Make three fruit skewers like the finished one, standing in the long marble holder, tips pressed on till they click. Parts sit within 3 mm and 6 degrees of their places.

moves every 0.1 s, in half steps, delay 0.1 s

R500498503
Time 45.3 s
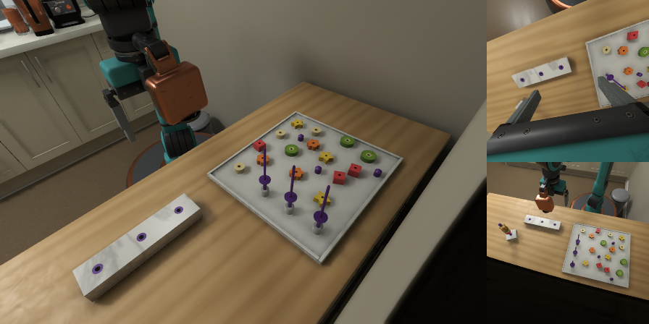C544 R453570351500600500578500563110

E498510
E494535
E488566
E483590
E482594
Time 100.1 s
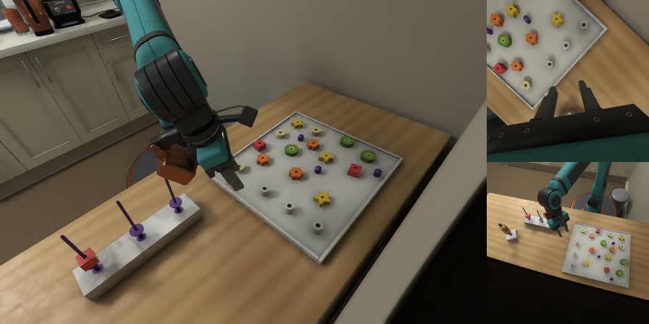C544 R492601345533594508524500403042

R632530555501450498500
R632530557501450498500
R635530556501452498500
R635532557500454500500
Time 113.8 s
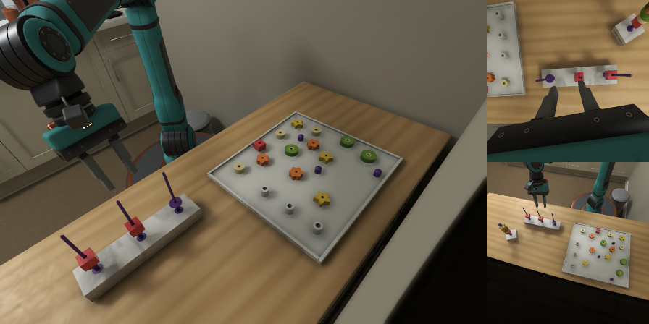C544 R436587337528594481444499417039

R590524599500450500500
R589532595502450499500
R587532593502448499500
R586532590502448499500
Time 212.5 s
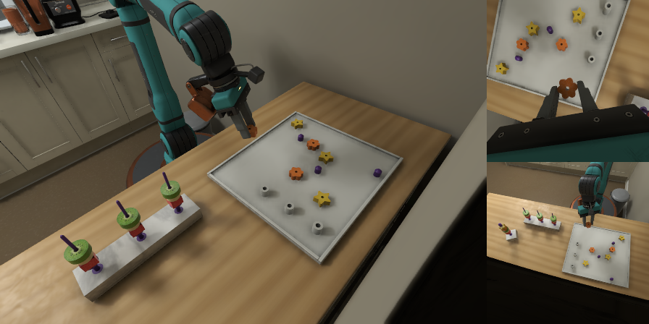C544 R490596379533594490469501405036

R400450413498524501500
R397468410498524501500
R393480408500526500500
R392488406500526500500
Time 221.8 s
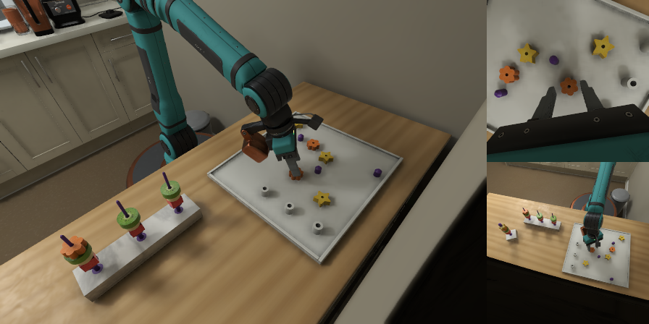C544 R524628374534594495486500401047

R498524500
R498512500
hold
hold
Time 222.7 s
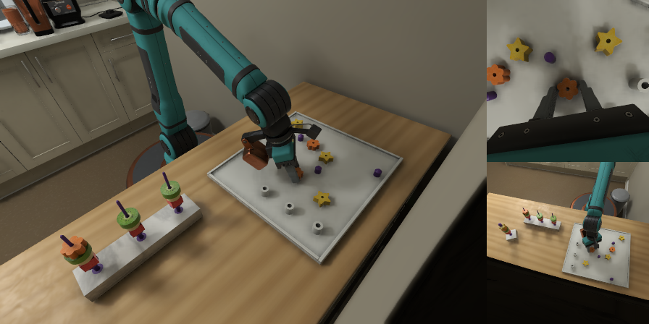C544 R524632374534594495486500401044

hold
R500498500500500500497
R498496500
R498496500500500500497
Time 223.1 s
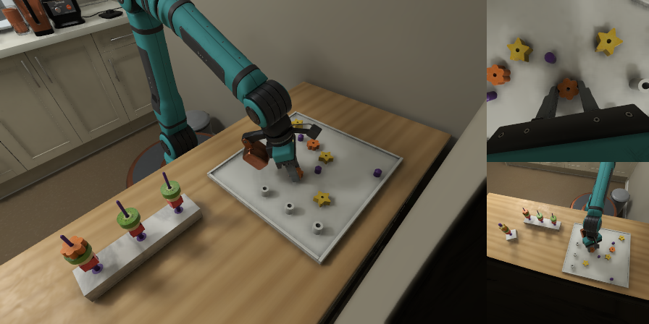C544 R524633374534594495486500401038

hold
R498498502500500500497
hold
hold
hold
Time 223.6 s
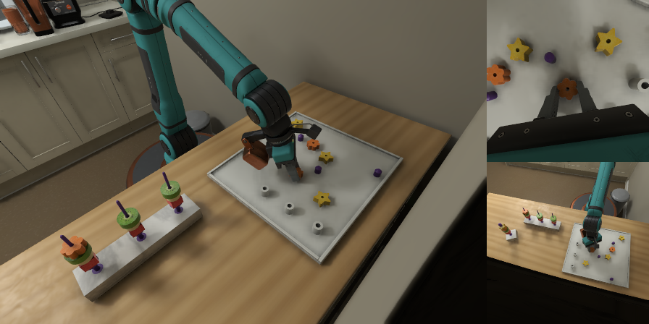C544 R524632374534594495486500401033

R500498500500500500497
hold
hold
R498498502
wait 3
R496482501
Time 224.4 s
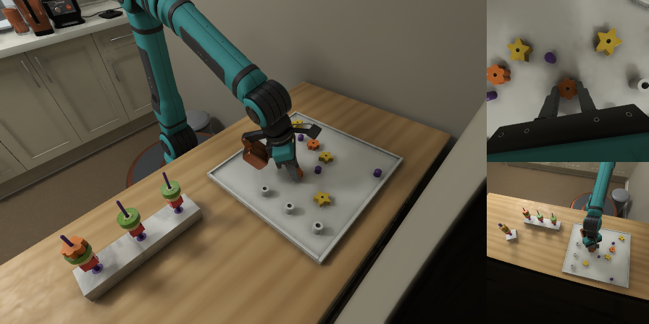C544 R524632374534594495486500401032

R494462501
R488432498500502500500
R479410493
R460392485500504500500
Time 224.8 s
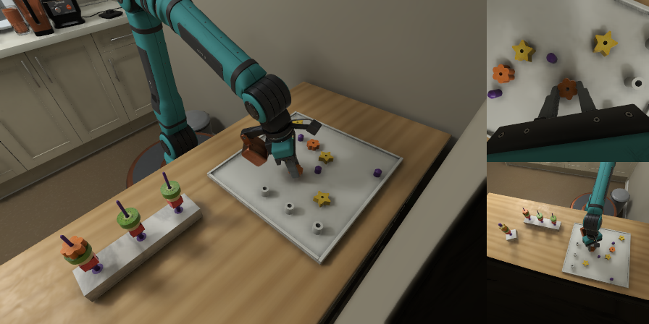C544 R523626374534594495486500401032

R438386477500504500500
R414392468500506500500
R397404464
R385422456500506500500
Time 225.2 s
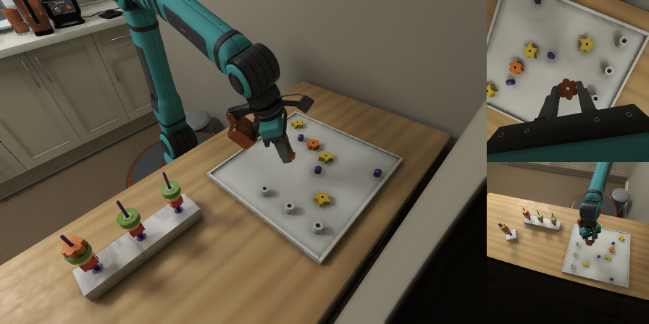C544 R513608370534594494483500401032

R376436452500506500500
R369450450500506500500
R366458450500506502500
R364466449500506502500
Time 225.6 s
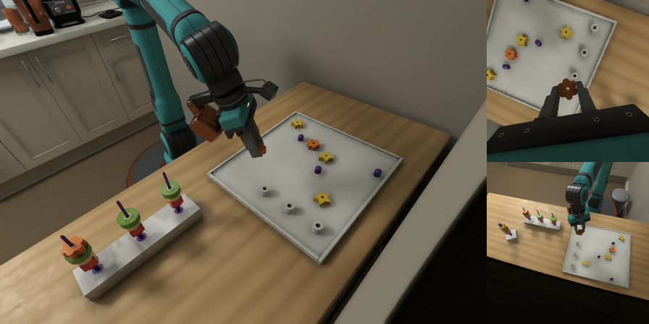C544 R493597362534594494480500402032

R363468448498508502500
R362470448
R363470449498506500500
R362472448500506500500
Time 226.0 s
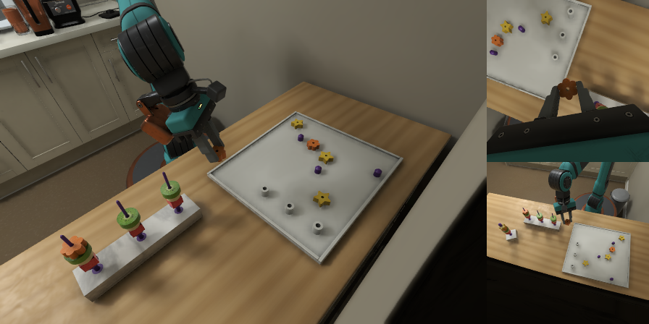C544 R470592353534594492477500403032

R364474448500506502500
R370476450500506502500
R378480453
R399488463
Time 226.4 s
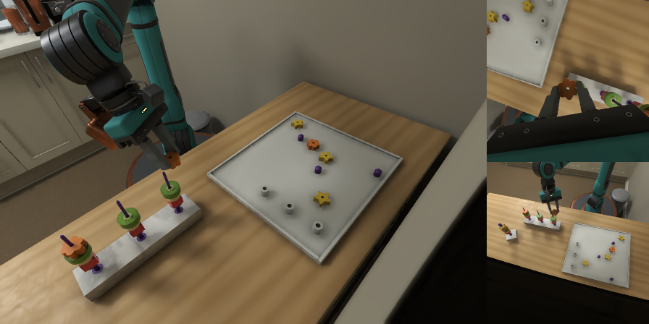C544 R448588345534594491474501403032

R419494470499502502500
R447502481
R468506490
R486506496
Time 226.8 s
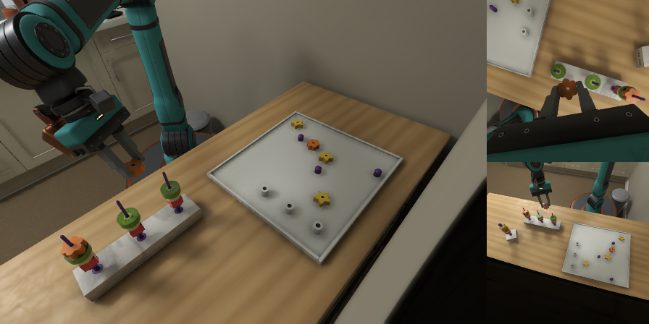C544 R436587340533594491473500404032

hold
hold
hold
hold
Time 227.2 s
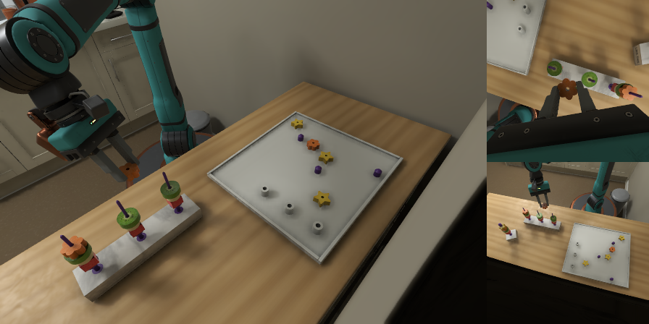C544 R434588339532594491473500404032

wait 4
R501496504
hold
hold
R496498485
R490498463
R482500443
R479502433
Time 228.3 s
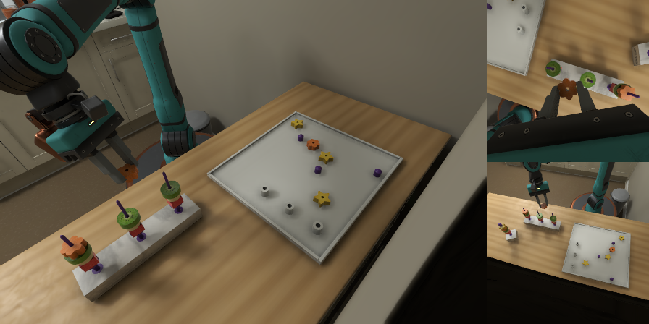C544 R434588336532594491473500404032

R482510445
R490516463
R495520483
R499522496
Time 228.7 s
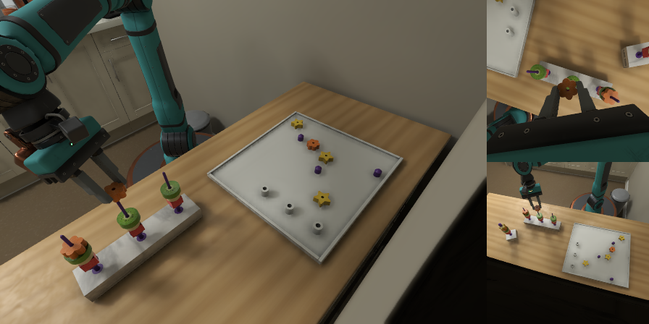C544 R431590327532594491473500404032

R498532501
R499542502
R499552502
R501556502
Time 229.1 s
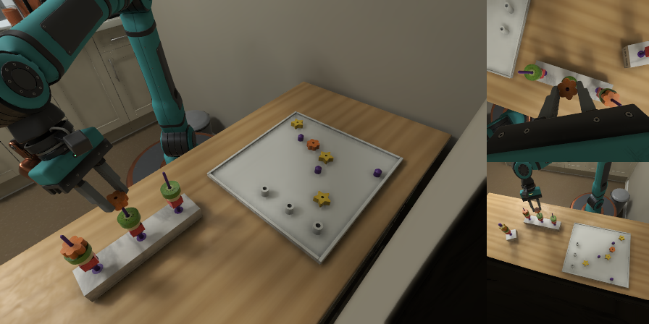C544 R431596326533594491473500404032

R501546504
R501532504
hold
hold
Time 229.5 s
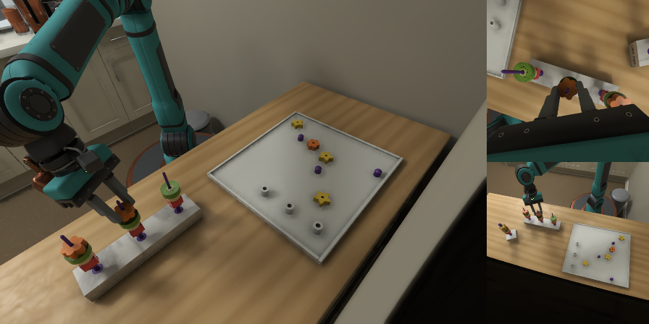C544 R431604326533594491473500404032

R501500502
R501498502
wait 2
R499496502500500500514
hold
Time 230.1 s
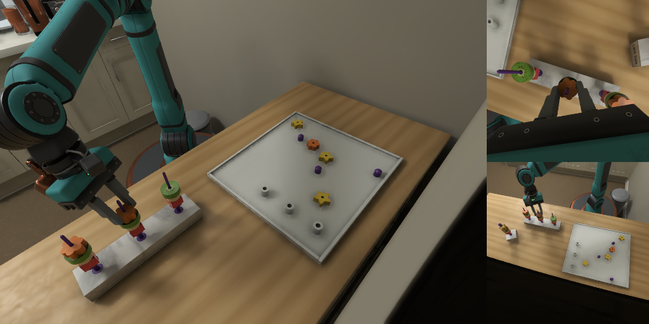C544 R431604326532594491473500404034

hold
R501498504
hold
hold
R499482502
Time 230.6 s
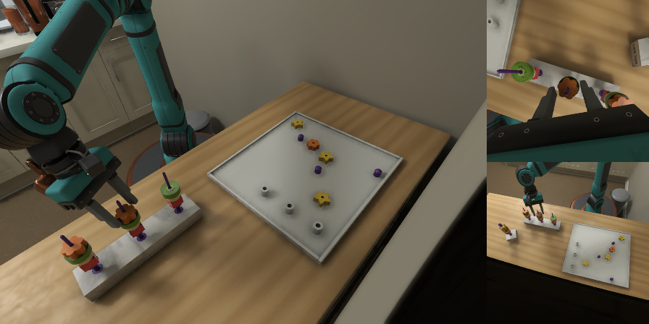C544 R431604326532594491473500404046

R497462503
R500434506
R504416513499496498500
R522412525499492498500
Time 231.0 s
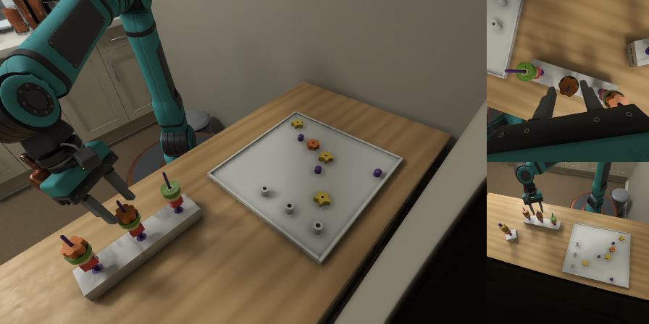C544 R430598326532594491473500404046

R540422539500488500500
R568450554500486500500
R591480568500482500497
R605506577500478500500
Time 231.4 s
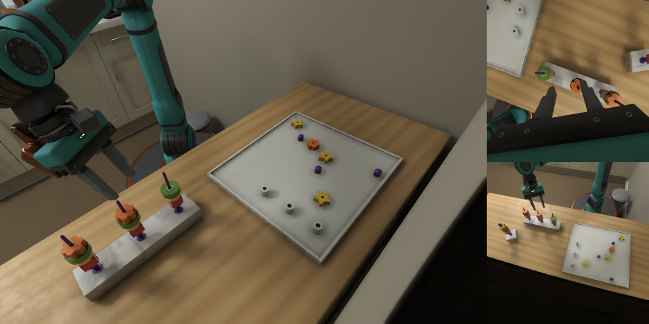C544 R438587333533594493479500402045

R612524580500476500500
R615530580500474498500
R615536582500474498500
R616536582500472498500
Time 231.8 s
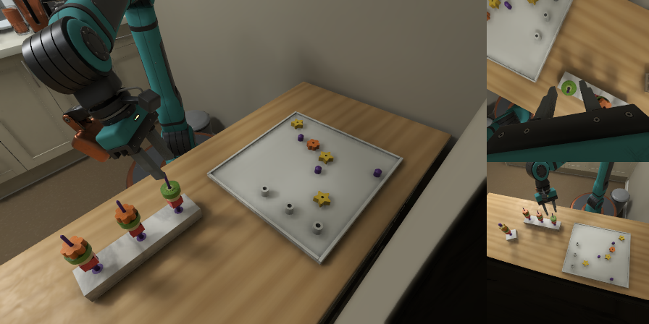C544 R456590345534594497493500400043

R615536582500470500500
R615536580502470500500
R616536581500470498500
R615536582500470498500
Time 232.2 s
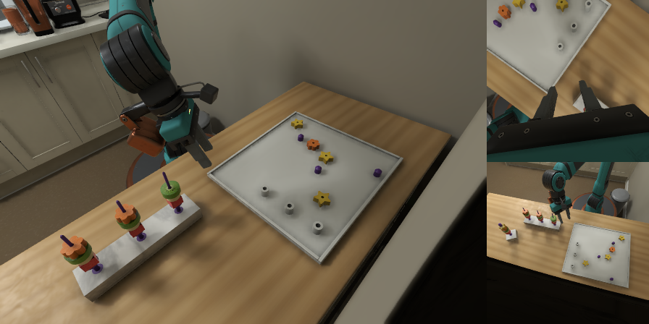C544 R475597358533594503509500400043

R616534581500468498500
R615536581500468498500
R614536580500470498500
R616536581500472498500
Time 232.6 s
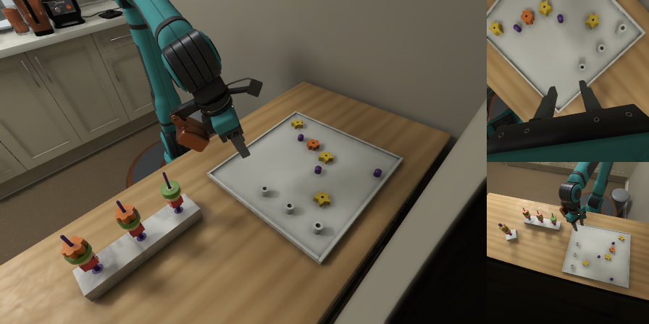C544 R495603371532594509527500404043

R615536582501472498500
R616536582503472499500
R615538581501474498500
R614540578501476498500
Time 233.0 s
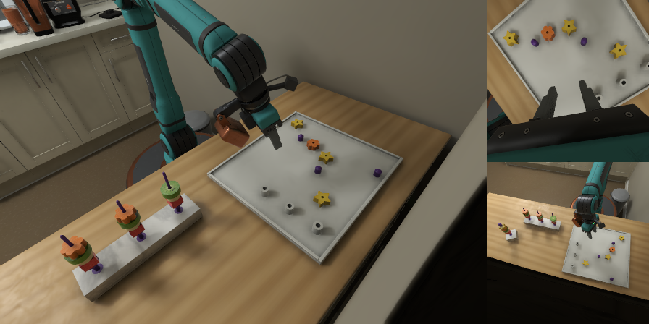C544 R514609384531594514542500409043

R613540579501476498500
R606540573501478498500
R597542568500482500500
R577538554500488500500
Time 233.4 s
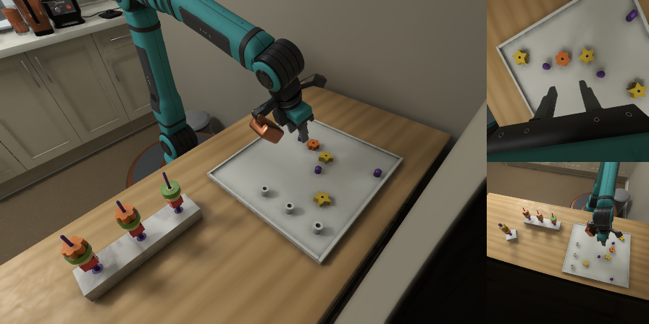C544 R532616397529594518553500415043

R558534540
R537526525501496498500
R519518515
R507510507
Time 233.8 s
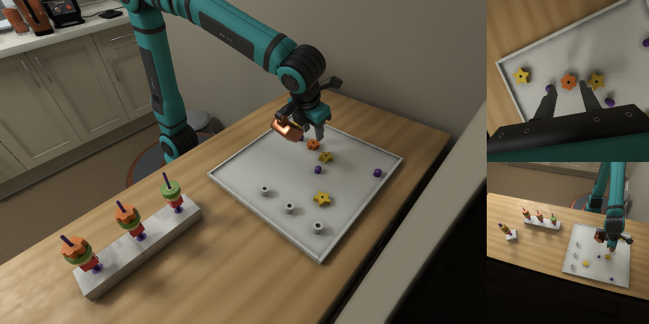C544 R542622403527594519557500418043

R501504503
hold
hold
hold
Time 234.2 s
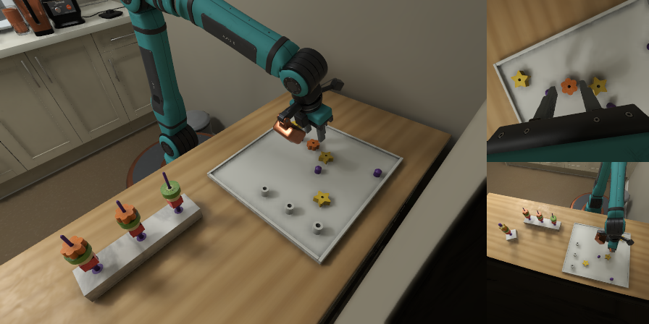C544 R542623404528594520557500418043

hold
hold
R497498500
R497498498
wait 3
R498512503500502500500
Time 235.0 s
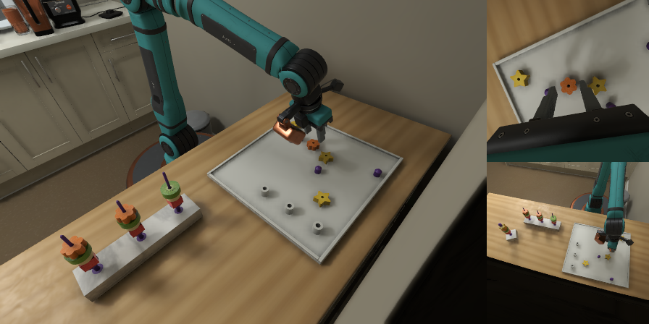C544 R542623403528594520557500418043

R496526502
R496540502
R497544501500502500500
R499536502
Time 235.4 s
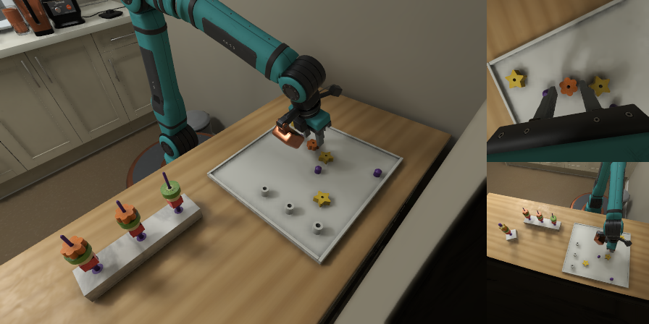C544 R542629404528594519556500417043

R499526502
hold
hold
hold
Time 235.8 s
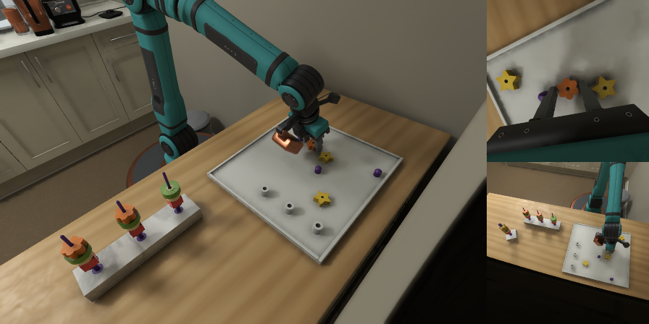C544 R542632404528594519556500417043

R498498499498500499497
hold
R497498501500500500497
R499498502
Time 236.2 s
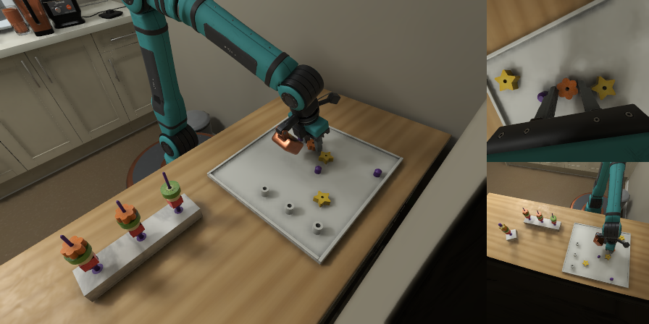C544 R542632404528594519556500417037

R499498502500500500497
hold
R497498501500500500497
hold
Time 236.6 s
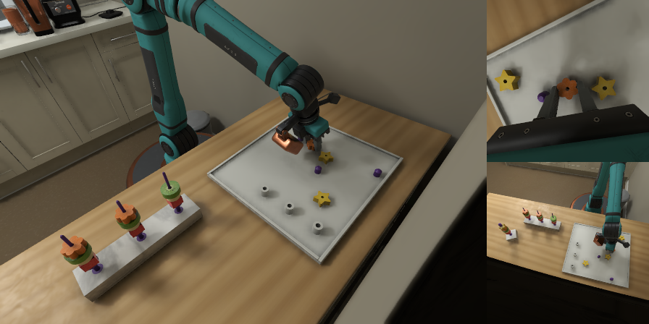C544 R542632404528594519556500417034

hold
hold
R492484497
R483470493500502500497
R462454482500506500500
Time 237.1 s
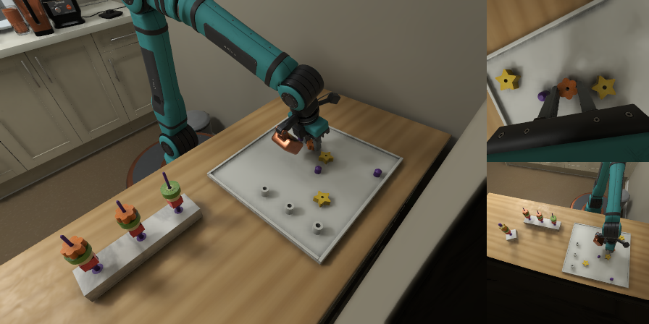C544 R541631403528594519556500417033

R441444470500512500500
R416438457500520500500
R400438449500526500500
R389438444498530499500
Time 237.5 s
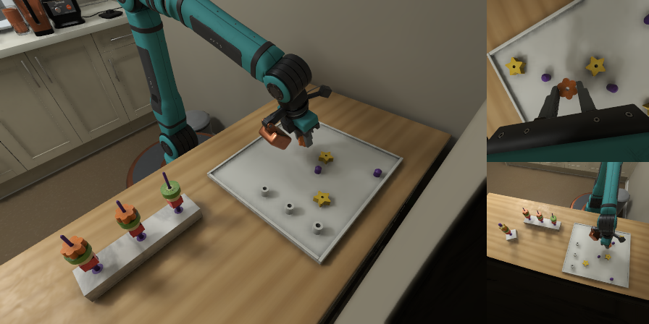C544 R529621397530594517548500412032

R384442442498534499500
R380444440500536500500
R380446440500538500500
R380448439499540502500
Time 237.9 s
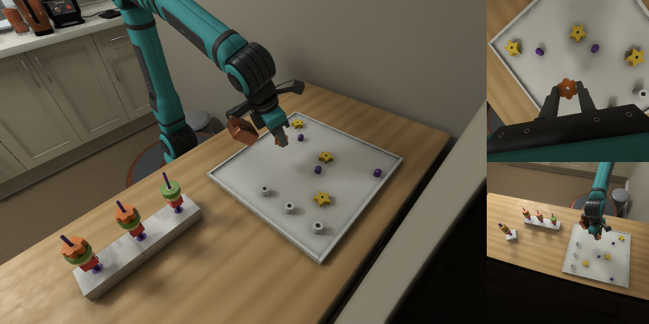C544 R510612387533594510529500404032

R381448439499540502500
R379448438500542502500
R381448438500540502500
R381448439500540502500
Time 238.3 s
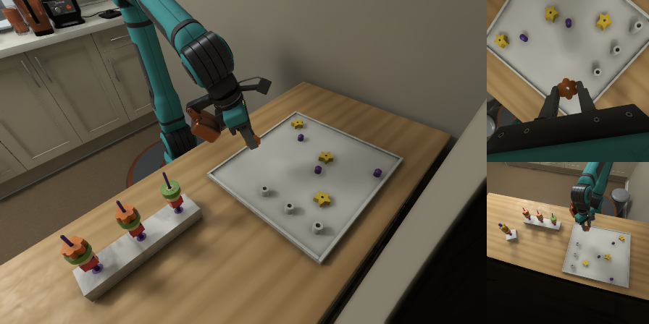C544 R490604377535594503506501400032

R380448438498538502500
R378450439498538502500
R381450440498534502500
R388452443500530500500
